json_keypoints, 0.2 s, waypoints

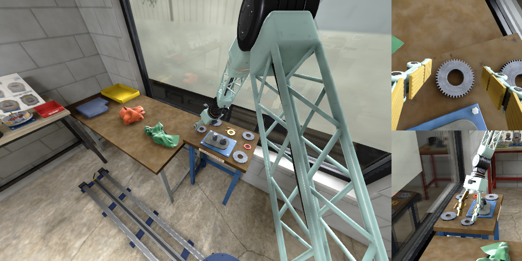R 744 635 894, 23 48 -85, 90 -43 0, 102. Camera 50 254 1595, 61 39 -69, 54 -84 0
{"arm": {"points": [715.9, 578.2, 995.9, 688.6, 661.8, 894.0, 798.5, 608.9, 894.2]}}

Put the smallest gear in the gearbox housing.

{"arm": {"points": [717.8, 577.3, 977.9, 687.7, 659.9, 876.0, 799.4, 610.9, 876.2]}}
